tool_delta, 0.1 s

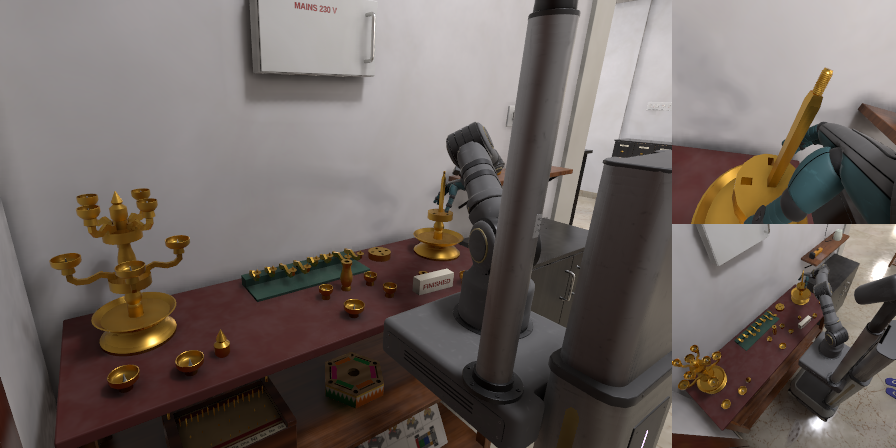R 359 352 1257, -43 90 -1, -8 -3 100, 81, tips 13 -9 103, 20 87 105, 5 89 105. Base. Camera 523, 0 32 95, 100 -1 0

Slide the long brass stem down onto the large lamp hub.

R524504460502500495476t500517501i500488500m500489500 B500500500
